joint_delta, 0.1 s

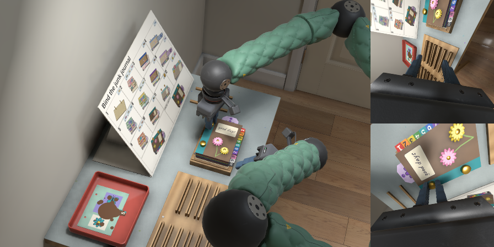R joints 99 42 -92 108 -83 92 72, 738 -136 60, 0 0 -100, 10 100 0, 17. L joints 137 23 -118 141 73 -78 37, 550 25 132, 70 12 -71, -70 -12 -71, 50. Torso joints 447. Base. Camera 276 971 1524, 28 -56 -78, -88 -48 3

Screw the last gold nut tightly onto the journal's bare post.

R512500487499507492773483 L501501501500501500499500 T499 B500500500
